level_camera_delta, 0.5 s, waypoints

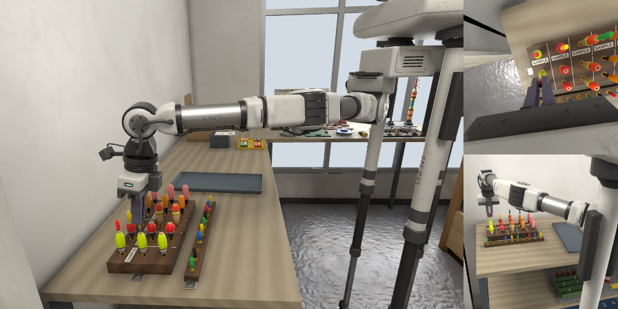R -218 322 523, -17 99 0, 7 1 100, 8. Base. Camera 457, -1 32 95, 100 2 0

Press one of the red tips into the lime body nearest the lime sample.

R499504502500500500493 B500500500
